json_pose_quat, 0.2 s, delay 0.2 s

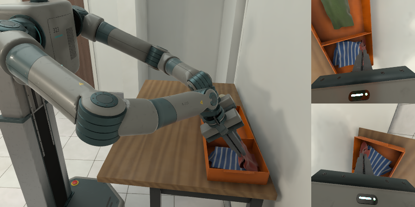R 814 -187 91, 57 14 -81, -82 -3 -58, 3. L 811 -109 93, 59 -11 -80, 81 3 59, 4. Base. Camera 615 -899 625, -12 88 -45, 99 14 -1
{"right": {"position": [0.814, -0.187, 0.091], "rotation": [0.257, -0.696, 0.649, -0.171], "gripper": 0.003}, "left": {"position": [0.811, -0.109, 0.093], "rotation": [0.257, 0.672, 0.671, 0.179], "gripper": 0.004}, "base": [0.000, 0.000, 0.000]}

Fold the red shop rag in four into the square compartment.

{"right": {"position": [0.783, -0.188, 0.066], "rotation": [0.230, -0.696, 0.664, -0.148], "gripper": 0.000}, "left": {"position": [0.781, -0.108, 0.068], "rotation": [0.235, 0.684, 0.673, 0.153], "gripper": 0.000}}
